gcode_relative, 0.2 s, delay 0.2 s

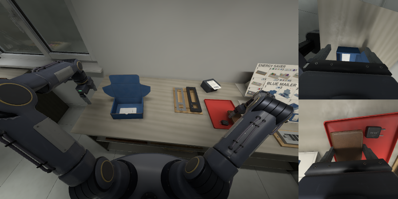R 429 -662 853, 0 0 -100, 8 100 0, 88. L 500 384 1015, 2 0 -100, 100 2 2, 110. Base. Head 0 50. Camera 50 -1 1514, 64 0 -77, 0 -100 0

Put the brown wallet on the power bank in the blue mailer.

T1 G91 G1 X2.2 Y42.0 Z22.2 A-0.2 B0.3 C0.3 S77.7
T2 G91 G1 X-0.4 Y0.7 Z-0.1
